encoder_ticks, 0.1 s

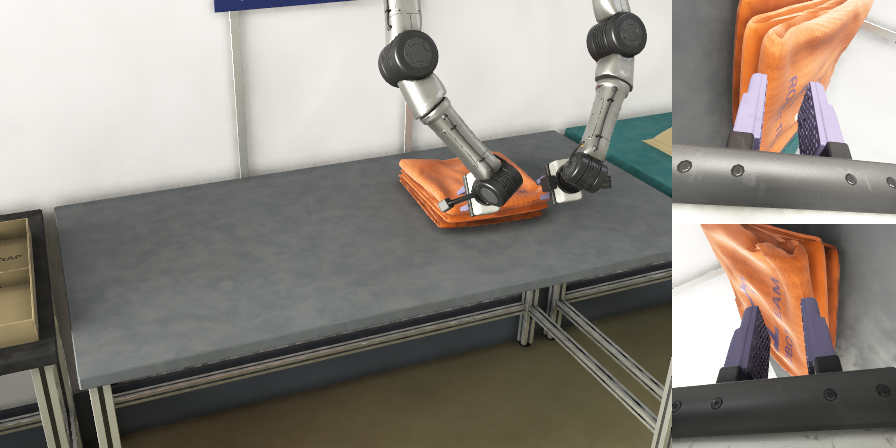R joints -29 6 -96 40 -79 -90 58, -163 -95 901, 81 -5 -58, -58 3 -82, 28. L joints -32 12 -86 47 -92 -83 53, -152 113 901, 81 -3 -58, 58 -3 81, 28. Torso joints 711. Base. Camera -1645 966 1718, 84 -30 -46, -34 -94 -1
1717,2113,953,2499,1145,1020,2708,28,1686,2182,1068,2581,1001,1105,2652,28,711,0,0,2048

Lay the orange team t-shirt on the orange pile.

1711,2151,953,2587,1154,1030,2662,28,1671,2216,1071,2661,1018,1124,2604,28,711,0,0,2048
